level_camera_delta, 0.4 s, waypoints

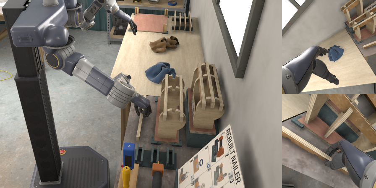R 38 1004 1217, 0 100 0, 99 0 -10, 17, tips 15 30 125, 24 62 126, 6 63 125, -10 40 65, -22 40 59. L -71 712 1595, 0 100 0, -100 0 -10, 96, tips 15 12 123, 21 -106 124, 4 -106 125, -13 -107 122, -28 -104 102. Base. Camera 1816, 2 58 81, 100 -3 0

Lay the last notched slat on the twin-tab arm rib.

R500509500500500500483t500502500i500496500m500493500l500500500 L500500500500500500500 B500500501
